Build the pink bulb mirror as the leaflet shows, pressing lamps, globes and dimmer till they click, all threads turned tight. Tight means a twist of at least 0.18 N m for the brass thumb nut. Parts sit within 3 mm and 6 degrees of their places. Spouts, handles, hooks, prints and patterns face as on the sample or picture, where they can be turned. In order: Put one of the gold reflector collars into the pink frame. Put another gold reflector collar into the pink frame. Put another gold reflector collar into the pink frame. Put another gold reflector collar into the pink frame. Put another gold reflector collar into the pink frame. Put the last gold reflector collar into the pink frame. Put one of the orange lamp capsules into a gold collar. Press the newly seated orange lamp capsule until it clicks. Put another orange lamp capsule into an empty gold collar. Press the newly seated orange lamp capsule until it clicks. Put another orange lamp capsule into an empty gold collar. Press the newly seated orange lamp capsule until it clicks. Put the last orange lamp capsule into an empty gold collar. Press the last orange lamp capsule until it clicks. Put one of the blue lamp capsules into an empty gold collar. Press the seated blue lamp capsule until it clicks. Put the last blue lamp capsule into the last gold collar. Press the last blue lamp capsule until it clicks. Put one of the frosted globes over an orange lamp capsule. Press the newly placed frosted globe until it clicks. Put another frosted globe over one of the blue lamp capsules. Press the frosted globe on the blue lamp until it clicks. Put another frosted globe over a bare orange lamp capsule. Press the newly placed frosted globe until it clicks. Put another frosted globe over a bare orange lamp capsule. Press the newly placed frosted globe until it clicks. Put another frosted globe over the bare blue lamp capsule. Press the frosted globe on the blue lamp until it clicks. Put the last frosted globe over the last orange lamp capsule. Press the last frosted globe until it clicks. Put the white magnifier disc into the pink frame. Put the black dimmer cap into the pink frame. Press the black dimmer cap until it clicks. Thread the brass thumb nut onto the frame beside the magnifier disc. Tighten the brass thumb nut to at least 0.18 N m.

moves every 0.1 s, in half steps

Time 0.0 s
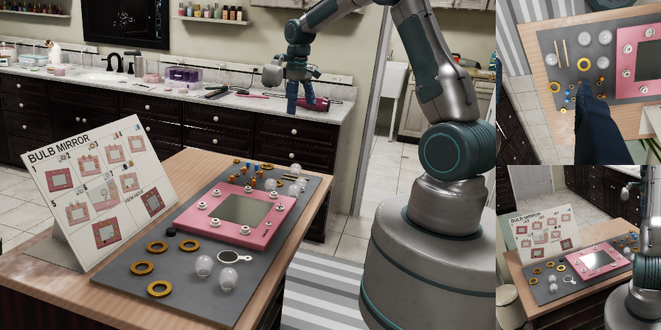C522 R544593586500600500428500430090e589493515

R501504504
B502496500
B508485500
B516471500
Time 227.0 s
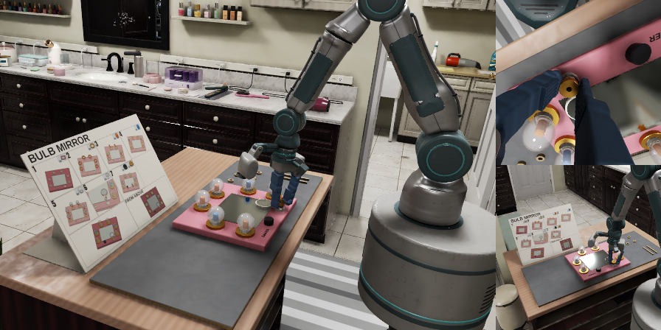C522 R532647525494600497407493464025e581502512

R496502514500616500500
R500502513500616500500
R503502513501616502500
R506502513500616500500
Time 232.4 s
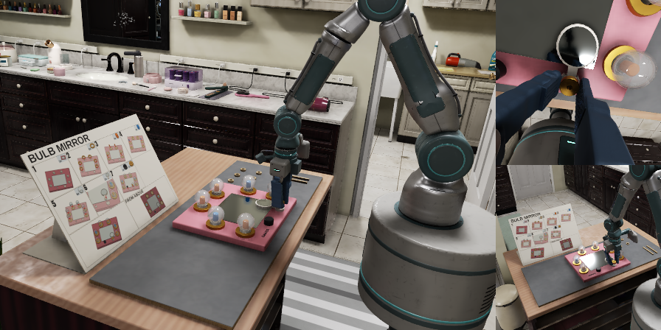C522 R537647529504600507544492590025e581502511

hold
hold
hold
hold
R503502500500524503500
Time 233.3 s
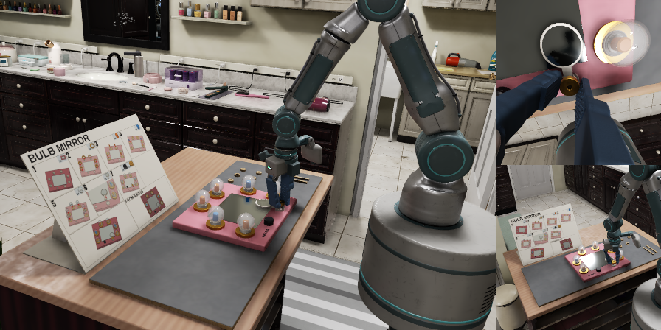C522 R538647528507600505582492557025e580502511

R507502489500618503500
R504502489500618503500
R501502489500618503500
R498502489500618503500
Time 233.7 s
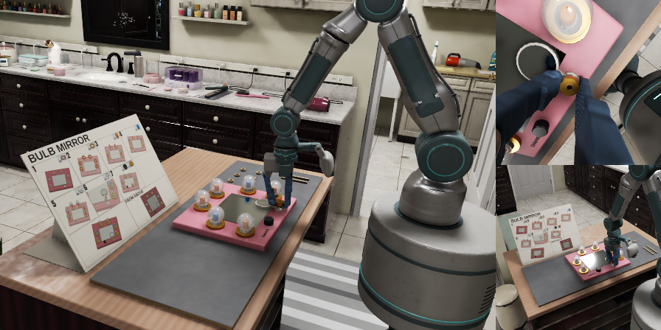C522 R539647525508600498597492478025e580502512

R497502490500618503500
R495502491500618503500
R493502492500618503500
R492502494501618502500
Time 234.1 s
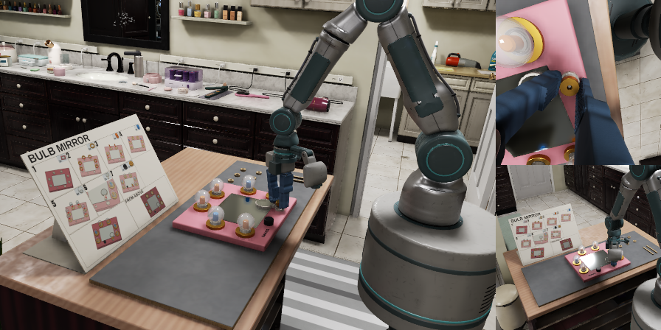C522 R537647523505600494559492420025e580502512

R492502497501618502500
R490502498501618502500
R490502501501618502500
R491502502501618502500
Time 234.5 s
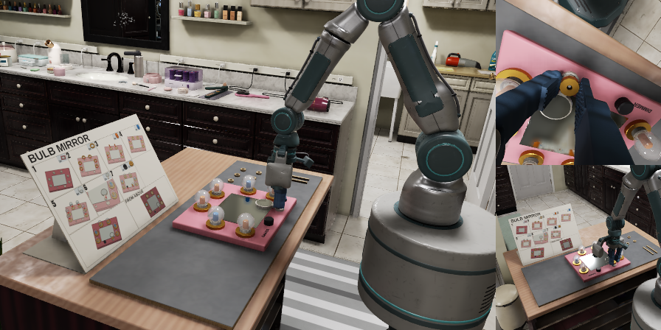C522 R534647523498600492471492405025e581502513

R493502504501618502500
R494502508500618500500
R497502508500618500500
R498502510500618500500
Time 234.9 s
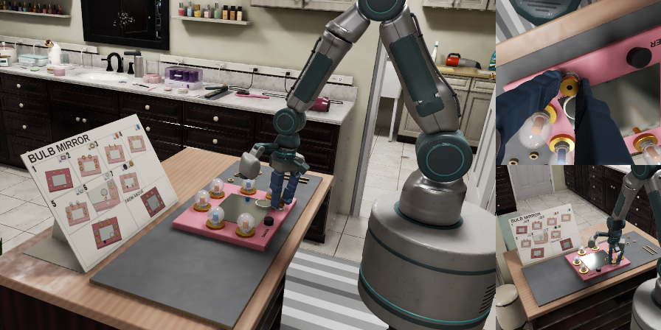C522 R532647525493600496410492457025e582502512

R501502510500618500500
R502502511500618500500
R503502510500618500500
R506502510500618500500
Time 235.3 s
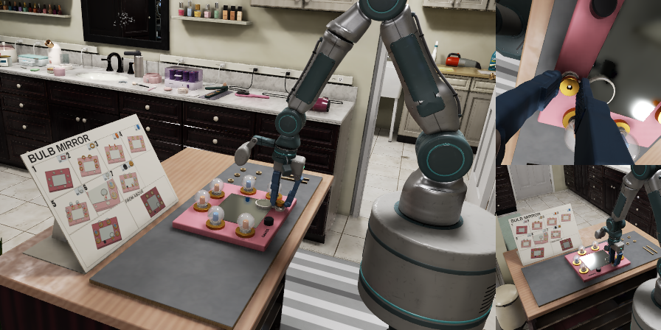C522 R532647528493600503407492536025e582501512

R509502508500618500500
R511502507498618501500
R511502504498614501500
R510502502498594501500
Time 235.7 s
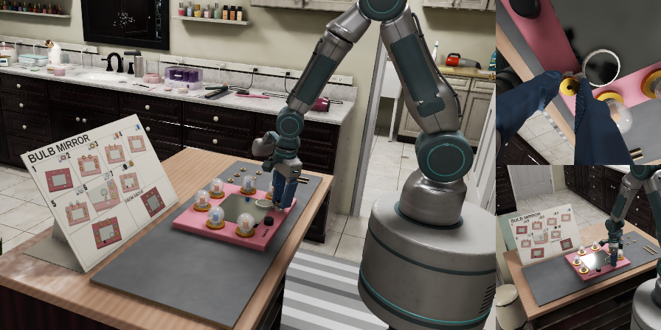C522 R535647529497600507463492593025e581501511

R507502502498570501500
R503502500498540501500
hold
R500502500
